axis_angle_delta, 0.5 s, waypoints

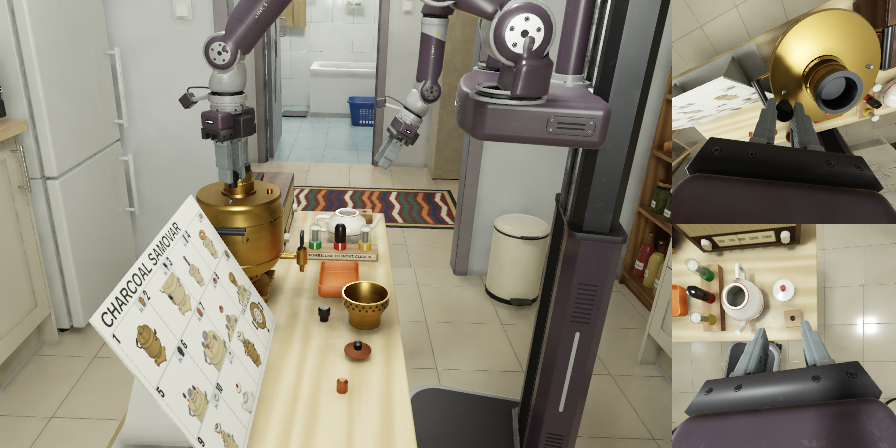R 343 -258 185, 47 17 -87, 35 -94 0, 46. L 548 275 288, -1 0 -100, -33 -94 0, 23. Base. Camera 122 1208 608, 21 -90 -38, -97 -24 2

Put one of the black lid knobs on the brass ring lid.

right position: 0.0 0.0 0.0
left position: 0.0 0.1 -0.1; rotation: 0.06 0.07 -1.00 0.1; gripper: 2.0
base: 0.0 0.0 0.0
